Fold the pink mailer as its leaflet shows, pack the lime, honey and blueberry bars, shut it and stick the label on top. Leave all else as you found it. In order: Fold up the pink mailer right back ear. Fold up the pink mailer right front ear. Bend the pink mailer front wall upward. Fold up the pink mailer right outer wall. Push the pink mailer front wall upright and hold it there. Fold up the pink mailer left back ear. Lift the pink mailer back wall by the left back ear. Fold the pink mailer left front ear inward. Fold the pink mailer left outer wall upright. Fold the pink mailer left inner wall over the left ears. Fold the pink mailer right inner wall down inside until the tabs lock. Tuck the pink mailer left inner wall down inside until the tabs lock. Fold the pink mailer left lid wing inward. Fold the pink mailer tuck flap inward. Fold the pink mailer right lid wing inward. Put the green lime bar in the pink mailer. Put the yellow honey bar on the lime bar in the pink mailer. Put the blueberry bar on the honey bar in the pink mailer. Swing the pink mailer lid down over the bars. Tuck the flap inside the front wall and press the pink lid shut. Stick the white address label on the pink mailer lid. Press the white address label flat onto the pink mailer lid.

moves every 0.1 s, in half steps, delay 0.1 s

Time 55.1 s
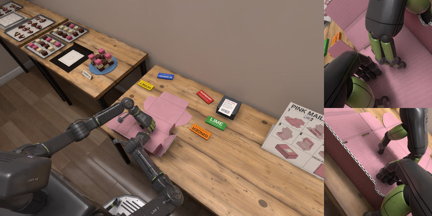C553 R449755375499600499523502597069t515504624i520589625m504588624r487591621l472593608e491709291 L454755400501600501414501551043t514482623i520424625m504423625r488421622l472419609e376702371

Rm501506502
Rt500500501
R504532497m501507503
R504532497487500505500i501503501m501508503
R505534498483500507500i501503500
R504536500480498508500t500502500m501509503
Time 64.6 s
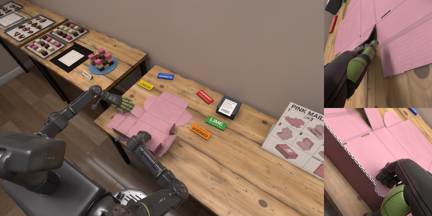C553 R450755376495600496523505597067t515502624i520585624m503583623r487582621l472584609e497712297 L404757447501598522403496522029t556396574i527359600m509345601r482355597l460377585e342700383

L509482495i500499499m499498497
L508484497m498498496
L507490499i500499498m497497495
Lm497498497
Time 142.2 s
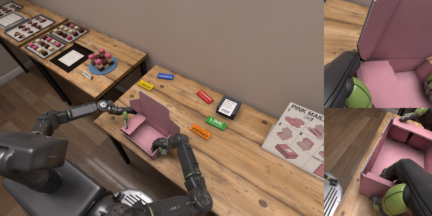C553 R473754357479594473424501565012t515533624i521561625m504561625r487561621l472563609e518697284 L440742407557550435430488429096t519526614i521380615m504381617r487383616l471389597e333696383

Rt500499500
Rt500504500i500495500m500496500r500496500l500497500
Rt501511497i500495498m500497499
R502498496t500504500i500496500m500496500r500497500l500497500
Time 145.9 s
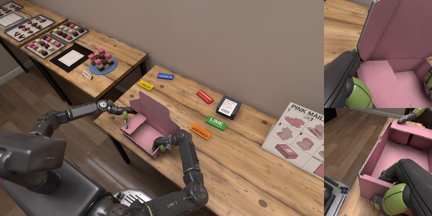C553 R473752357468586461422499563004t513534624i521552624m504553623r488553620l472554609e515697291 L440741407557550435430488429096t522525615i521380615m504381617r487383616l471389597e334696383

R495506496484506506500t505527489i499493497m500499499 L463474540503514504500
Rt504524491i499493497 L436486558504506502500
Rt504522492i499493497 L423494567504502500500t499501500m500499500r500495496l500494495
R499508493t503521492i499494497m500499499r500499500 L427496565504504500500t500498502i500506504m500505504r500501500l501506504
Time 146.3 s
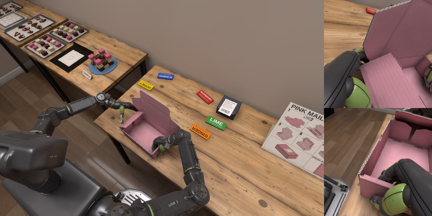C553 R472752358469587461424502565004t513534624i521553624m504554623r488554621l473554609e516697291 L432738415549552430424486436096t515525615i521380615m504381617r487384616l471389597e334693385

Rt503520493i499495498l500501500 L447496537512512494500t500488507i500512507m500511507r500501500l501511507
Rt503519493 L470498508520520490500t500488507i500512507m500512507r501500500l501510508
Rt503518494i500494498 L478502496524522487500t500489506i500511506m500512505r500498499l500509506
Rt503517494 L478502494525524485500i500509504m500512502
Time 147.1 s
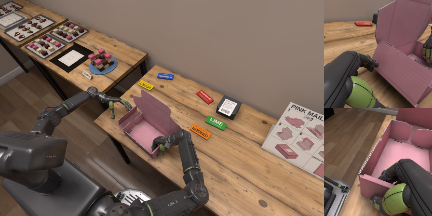C553 R472751358468586460424502565005t513535624i521555624m504555623r487554621l472555609e515697291 L414739423540564434410513458087t515505625i521402626m504404625r487381614l472403606e335693385

L478502491525524485500t500490500i500511500m500511500l500511502
L478502491525524485500t500489500i500505500m500505500l500507501
L477502493524524487500i500504500m500503500
L477502493524524487500t500499500i500501500
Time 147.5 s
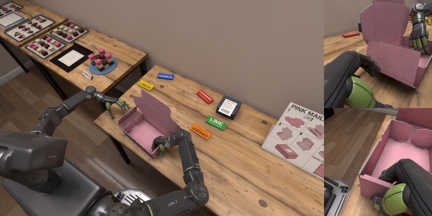C553 R472751358468586460424502565005t513535624i521555624m504555623r487554621l472555609e515697291 L409740422536572440407529479064t515495625i521415626m504417625r487381614l472415609e336694385

L478504491524524487500t500499500i500504500m500503500r500501500
L478504490524524487500t500498500i500503500m500501500r500505503
L482508487524524487500t500498500r500512507
L485510484524524487500t500497500
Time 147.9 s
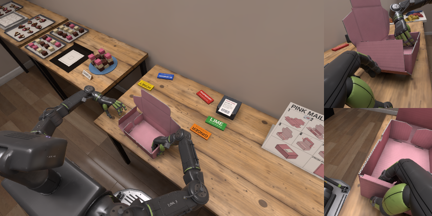C553 R472751358468586460424502565005t513535624i521555624m504555623r487554621l472555609e515697291 L403741421533579448408540502058t515492625i521418626m504419625r487383615l472416609e336694385

L495512482524524487500r500511504
L502514481524524487500r500511501
L511514481522524486500t500498500i500502500m500501500r500518500
Rt502516495m500498500r500498499 L516512481522524486500t501492499i500506499m500503499r500521500
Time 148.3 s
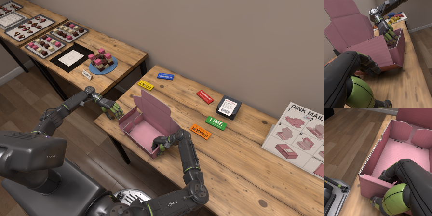C553 R472751358468586460424502565005t513535624i521555624m504555623r487554621l472555609e515697291 L402744418533584457415547526055t515489625i521419626m504419625r487397621l472416609e337696385

L518512482524524487500t500499500i500501500m500501500r500507500
L515512483524522487500i500498500m500499500r500508500e506500501
L514508485519520487500
L511504487515516492500
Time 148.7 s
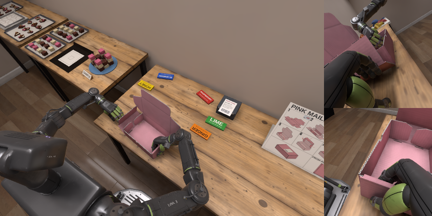C553 R472751358468586460424502565005t513535624i521555624m504555624r487554621l472555609e515697291 L405748415535587466427548549051t515486625i521421625m504420625r487413621l472416609e339697385

L506502492509508495500
hold
L502500496
hold
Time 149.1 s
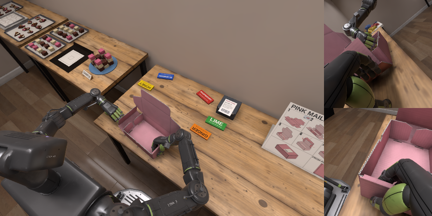C553 R472752358468586460424502565005t513535624i521554624m504555624r487554621l473555609e515697291 L406749414537588470433547557053t515488625i521419625m504419625r487418621l472416609e340697385

Lm499499501
hold
L512494493
L533486483500504500500
L548480474m500498500
L551478472501504503500
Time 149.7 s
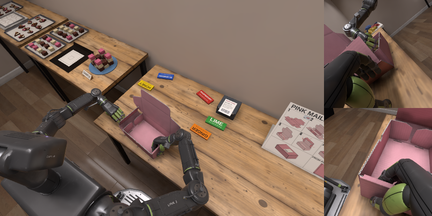C553 R472752358468586460424502565005t513535624i521554624m504555624r487554621l473555609e515697291 L409747412537588469434548558054t515488625i521419625m504419626r487418621l472416609e340697385

L543480474497504496500
L530482479490502489500
L519486483484500483500m500499499
L514488485483500481500
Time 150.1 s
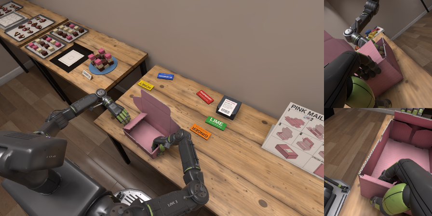C553 R472752358468586460424502565005t513535624i521554624m504555624r487554621l472555609e515697291 L418743407539585465437552558054t515488625i521419625m504419626r487418621l472416609e343699384

L522490477485502481500t500501500i500499500m500497500r500499500
Rt502516495m501498499r501498499 L533490469489500486500i500498500
Ri500495498 L542496465492502494500i500495500m500493501e513512495
Rt503518494i500497499m500499499 L541506466494506504500m500491502
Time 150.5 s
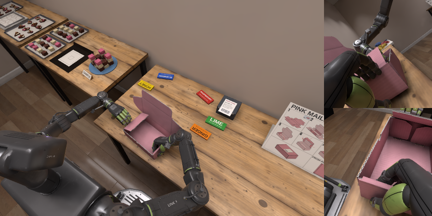C553 R473752357469586460424503565005t512533625i521553624m504554624r487554621l473555609e516697290 L422741403549575456445566551049t515488625i521423625m504424624r488419621l472416609e346703382

Rt507522493m500501500r500501501 L540514468495510511500i500490501m500488503r500496501
R487502500 L538520467496512513500i500488501m500486503
L534522467499514520500t500497500i500492501m500491503r500498502l500502500
L529522472503516530500i501491501m500490503
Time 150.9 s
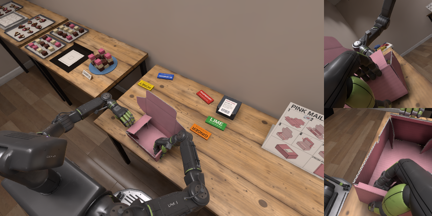C553 R474753356468585458425504566014t512522626i521550623m504554623r488553620l473555609e516697290 L427742400545575451444566550048t515489625i521426625m504426623r488422620l472416609e350703383

L527522475507518537500i500497501m500495503r500499502l500505500
Rr500499500 L526526475508518539500t500490499i500500501m500496503
L524534474506518543500t501481497i500507499m499500502r499497502l500506500
L521540475505516545500t502469492i500512498m499501502l500504500
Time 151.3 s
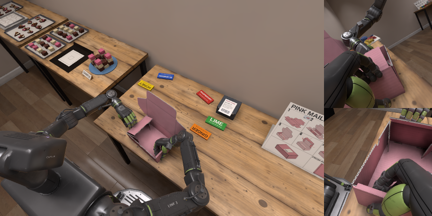C553 R474753356468584457425504566018t512519626i521550623m504554623r488553621l473555609e516697290 L429743400525583450437553556038t515484625i521430624m505433621r489432620l473420609e357699387

R502500501500500500500 L503500499500500500500t502475493i500513497m499502502r499497502l499506500
L499502502499498493500t501487496i500507499m499498503r499493503
Lt499507503i500496501m500494503r499493502l499504500
Lt498521506i500487503m500490503r499492502l499500500
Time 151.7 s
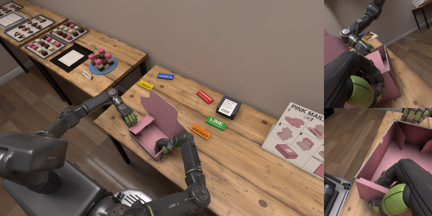C553 R476753355469585457424505565009t514527626i521550623m504554623r488552621l473555609e516697289 L429742401522584450435551557000t517455618i521442622m504438622r488435620l473425609e358698388

Lt498522506i500486503m500489503l500499500
Lm499487503r499491502
Li500493501m499487503r499490502
Li501492501m499486504r499490502
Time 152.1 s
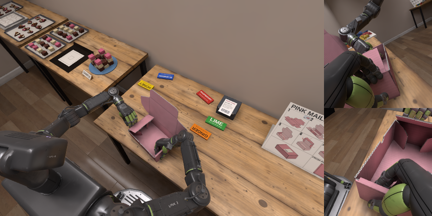C553 R476753355469585457424506565009t514527626i521550623m504554623r488552621l473555609e516696289 L429742402520584450435549557028t515477624i521433625m504435623r488432620l473425609e359698388

Li501492501m499485504r498490502
Li501492501m499485504r498490503
Lm500484504
Li501493500m500484503r499491502
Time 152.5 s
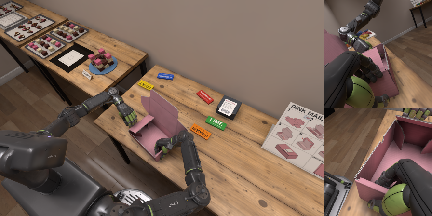C553 R476753355470585457424506565010t514527626i521550623m504554623r488552620l473555609e516696289 L428742402519585450434549557033t515479625i521429625m504432624r488429621l473425609e359698388

Lm500484503r499491501
Lm500484503
Lm500484503
Li500496501m500484503
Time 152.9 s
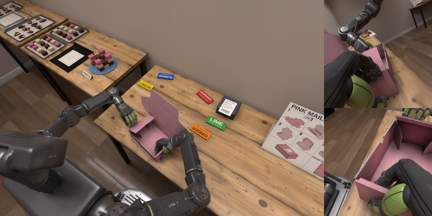C553 R476753355469585457424506565010t514527626i521550623m504554623r488551620l473555609e516696289 L428742402519585450434549557036t515479625i521426625m504429625r488427622l473425609e358698388

Lm500484503
Lm500483503
hold
Li500497501
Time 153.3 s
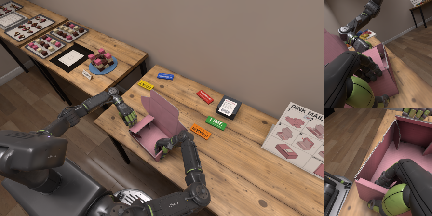C553 R476753355469585457425506565010t514527626i521550623m504554623r488551620l473555609e516696289 L428742402519584450434549557037t515479625i521426625m504429625r488426622l473425609e358698388

Lm500483503
Li500498501
Li500498500m500482503r499494501
hold
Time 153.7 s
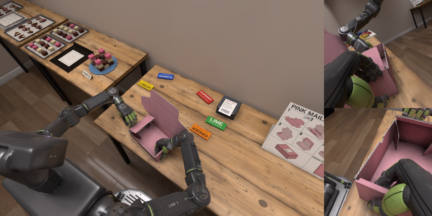C553 R476753355469585457425506565010t514527626i521550623m504554623r488551620l473555609e516696289 L428742402519584450434549557037t515479625i521426626m504429625r488426622l473425609e359698388

Li499498500
Li499499500
Lm500481503r499495501
hold
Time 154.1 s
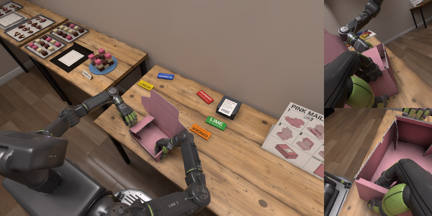C553 R476753355469585457425506565010t514527626i521550623m504554623r488551620l473555609e516696289 L428742402519584450434549557037t515479625i521426626m504429625r488426622l473425609e359698388

hold
Li500500499m500480502
hold
Lr498496501
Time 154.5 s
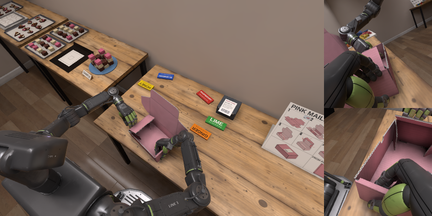C553 R476753355469585457425506565010t514527626i521550623m504554623r488551620l473555609e516696289 L428742402519584450434549557037t515479625i520426626m504429625r488426622l473425609e359698388

Li501501501
Lm500480503
Lm500479503
Li500501500r500496500
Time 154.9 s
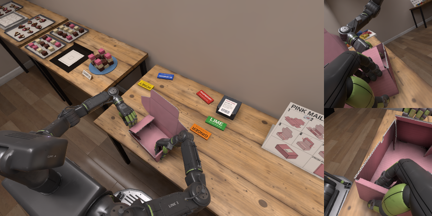C553 R476753355469585457425506565010t514527626i521550623m504554623r488551620l473555609e516696289 L428742402519584450434549557036t515479625i521427626m504428625r487426622l473425609e358698388

hold
hold
Lm499478503
Lr500497501
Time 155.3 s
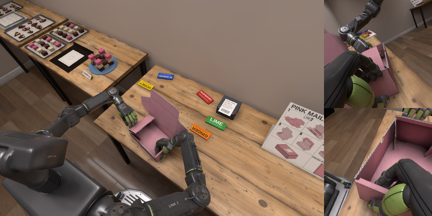C553 R476753355469585457425506565010t514527626i521550623m504554623r488551620l473555609e516696289 L428742402519584450434549557036t515479625i521427626m504428625r487426622l473425609e359698388

hold
hold
hold
Lm499477503
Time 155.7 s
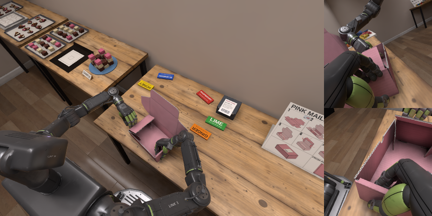C553 R476753355469585457425506565010t514527626i521550623m504554623r488551620l473555609e516696289 L428742402519584450434549557036t515479625i521427626m504428625r487426622l473425609e359698388

Rt503526492 Lt500496500i500504500m499484504r500501500l500503500
Rt503529490i500498499m500499500 L501502498501504494500t501495499i500503499m499495501r500504500
Rt503530490 L491500518500504482500t501490498i500506499m500499501l500503500
L482500533498504477500t501494498i500503499m500499500
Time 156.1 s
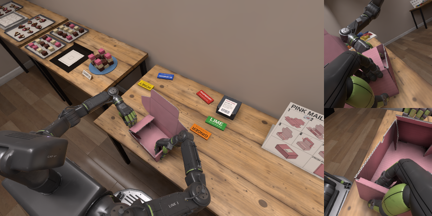C553 R476753355469585457424505565008t514529625i521550623m504554623r488552620l473555609e516696289 L428742403522583450437552557031t515475624i521431625m504429625r487428622l473428609e359698388

Rt503525492i500496498r500499500 L474498541499502475500t500501500i500499500r500499500l500499500
R497502496t503522492i499492496 L467486540503498479500t499508501i500494501m500498500r500497500l500496500
L465472536504496487500m500499500l500497500
R498504495 L461466535506494492500t500508501i500494500m500497500r500496500l500495500
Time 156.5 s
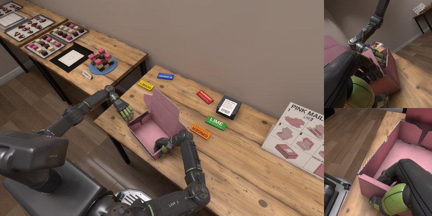C553 R475753356469585458424505565005t514533625i521553623m505553623r488551620l472555609e516697290 L423740412536579450446561557032t515476624i521429625m504427625r487428622l473426609e364696390

R498506495 L464464534505494494500
L473474523504496495500
hold
hold
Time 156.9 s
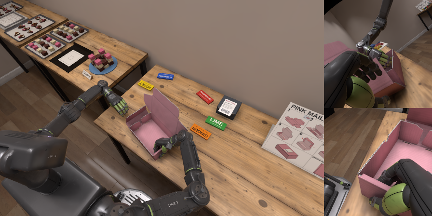C553 R475753356469585458424505565005t514533625i520553623m505553623r488551620l472555609e516697290 L417735418541579454446562557042t515481625i521425625m504425625r487424622l473422609e361692392

L502498496
hold
Rt502521492i500490496 Lt500502500i500499500m500498500r501498500l499499500
R499502497498500504500t503528488i500486494m500498499r500499500 L493504492503496504500
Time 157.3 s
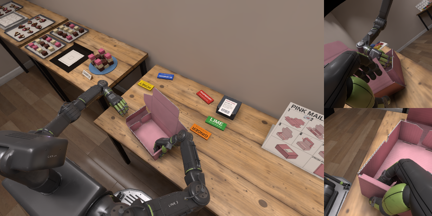C553 R475753356469585458424505565005t514533625i520553623m505553623r488551620l472555609e516697290 L417735418541579454446562557042t515482625i521425625m504425625r487424622l473422609e361692392

R497502501t503529487 L482512487506492505500i500499500l500499500
R498500504498498504500t503531487i499484493m500496498 L474516485508488506500t500502500i500498500m500498500r500498500l500498500e431512487
R498500504500498504500r500499500 L473516487507488508500t500502500i500498500l500498500e438506486
R498498504500498504500 L474518485507490508500t500503500i500497500m500498500r500497500l500497500
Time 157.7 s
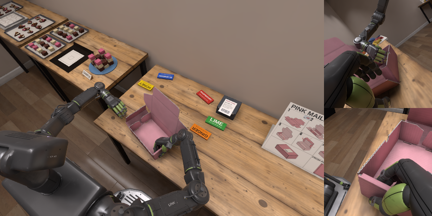C553 R475753357469585458424504564004t515533625i523553623m504552623r488550620l473555609e515697291 L413738416540582460440557557046t515484625i521423625m504422625r488422622l473420609e351694390

R498498504501496503500m500498499 L477518484508490506500
R497498505 L476518486508488506500t500503500i500497500m500497500r500497500l500497500
R497496505499496502500 L476516486509488509500
R498502504i497483492r500499500 L483510490
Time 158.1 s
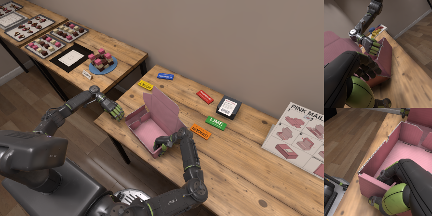C553 R475752359469585458422503563004t516533625i523553624m504552623r488549620l473555609e514697293 L407743414538587468433550554052t515487625i521420625m504420625r488419622l473417609e339696385

R498510499 L494504495
R500510496
hold
hold
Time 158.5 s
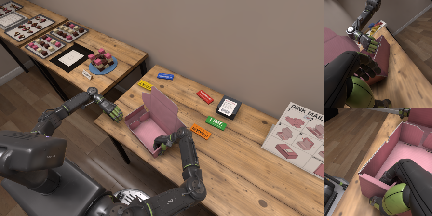C553 R474753359470585458421503562004t514534625i518553623m504552623r488549620l472555609e513697294 L406744413538588470431548554054t515488625i521419625m504418625r488418622l473416609e335696384

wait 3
L500496496
L498496495
Rt502531487i502482491r500498499
hold
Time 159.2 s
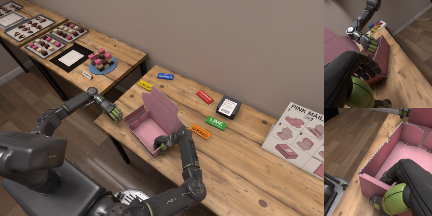C553 R474753359470586458421503562004t514534625i518553623m504552623r488549620l472555609e513697294 L405744413537588470431548554054t515488625i521419625m504418625r488418622l473416609e335696384

hold
R502506496499500502500
R502506496499494502500
R502504496498488504500 L501496498
R500504496498484504500
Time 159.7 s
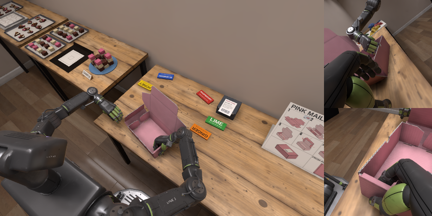C553 R474753360471586458421503561004t515534625i520553624m504552623r488549620l472555609e513697295 L405743413537588470431548554054t515488625i521419625m504418625r488418622l473416609e334696384

R497504496499484502500
R497502496497484501500
R498504495497484501500
R498508495
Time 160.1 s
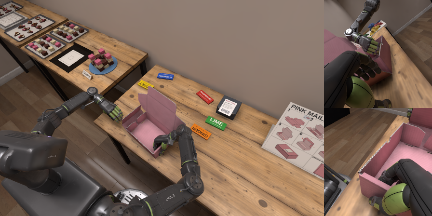C553 R475753360475585455414502552004t515534625i520553624m504552623r488548620l472555609e511696299 L405743413537588470431548554054t515488625i521419625m504418625r488418622l473416609e334695384

R498514495
Rt500531487m500499500r500500501
hold
R498514495497498501500
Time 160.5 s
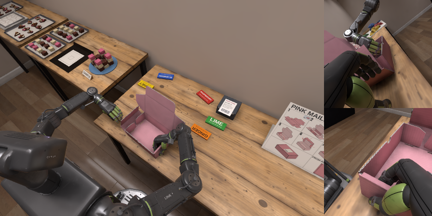C553 R475753360476586454413502549004t515533625i520552623m504552622r488548620l472555609e510696301 L405743413537588470431548554054t515488625i521419625m504418625r488418622l473416609e334695384

hold
Rt504534485i500489495m500498499r500502501
L506498501
L533496505502506501500
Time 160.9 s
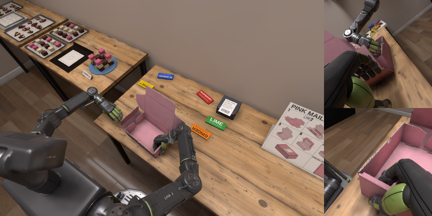C553 R475753360477586454412502548004t516533625i521553624m504551623r488548620l473555609e510696301 L405743413537588470431548554054t515488625i521419625m504418625r488418622l473416609e335695384

Ri499488495r500501500 L561492507502510501500
L567486490497508496500
L558486468493504492500
L546490460485500481500
